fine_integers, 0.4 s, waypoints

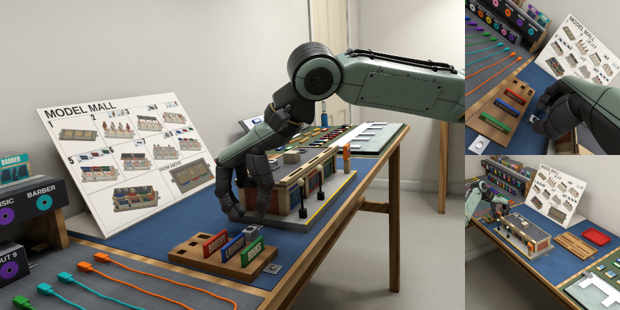R 651 110 54, 2 -1 -100, 93 -36 2, 24, tips 20 34 149, 31 77 150, 8 78 150, -13 48 80. Base. Camera 523 670 281, 24 -95 -21, -97 -23 -10
65133,10964,5446,25729,17735,144,2410,1976,3439,14864,3111,7742,15000,810,7777,14983,-1321,4826,7970,0,0,0

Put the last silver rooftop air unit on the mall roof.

65127,10897,1846,25652,17849,146,2403,1962,3456,14862,3109,7748,14999,807,7783,14980,-1323,4812,7902,0,0,-4
